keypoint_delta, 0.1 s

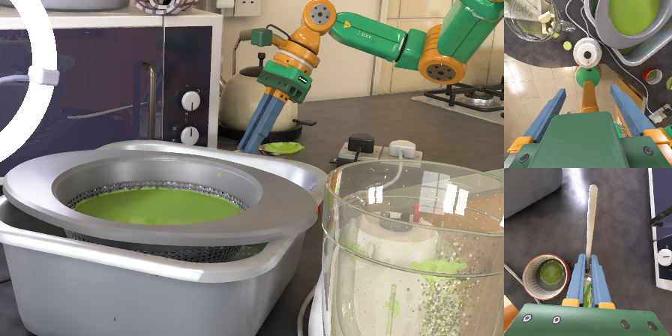R 13 317 1105, -42 86 -27, -53 0 85, 8. L 192 -3 688, 0 100 0, -56 0 83, 80. Camera 399, 2 30 95, 100 -6 0

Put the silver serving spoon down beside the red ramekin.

R499534514502502503506501495 L500500501499500499499500499
